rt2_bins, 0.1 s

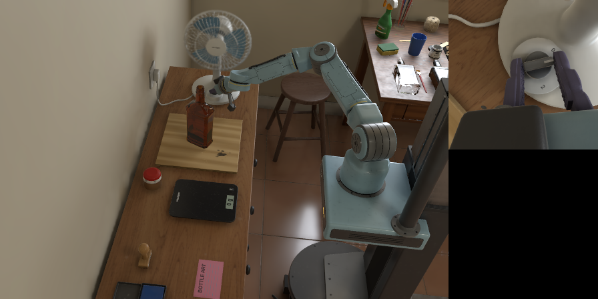R 623 -453 858, 58 -47 -66, -58 -81 7, 32. Camera 461 1196 2061, 4 -73 -68, -99 -10 5

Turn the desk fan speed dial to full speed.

0 129 128 128 130 126 114 161
